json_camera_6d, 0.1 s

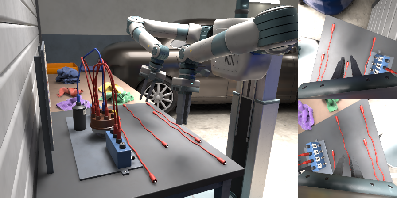R -25 -4 1262, -32 88 37, 95 32 5, 22. L 128 87 933, -11 99 7, -67 -2 -74, 22. Base. Camera 471, 2 -96 -28
{"right": {"position": [-0.025, -0.004, 1.262], "rotation": [0.075, -0.360, 0.930, 0.945, 0.322, 0.048], "gripper": 0.022}, "left": {"position": [0.128, 0.087, 0.933], "rotation": [0.731, 0.135, -0.669, -0.673, -0.021, -0.740], "gripper": 0.022}, "base": [0.000, 0.000, 0.000]}

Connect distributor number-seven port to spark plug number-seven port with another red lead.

{"right": {"position": [0.008, 0.003, 1.270], "rotation": [-0.055, -0.516, 0.855, 0.961, 0.204, 0.185], "gripper": 0.022}, "left": {"position": [0.170, 0.102, 0.923], "rotation": [0.650, -0.012, -0.760, -0.760, 0.000, -0.650], "gripper": 0.022}, "base": [0.000, 0.000, 0.000]}
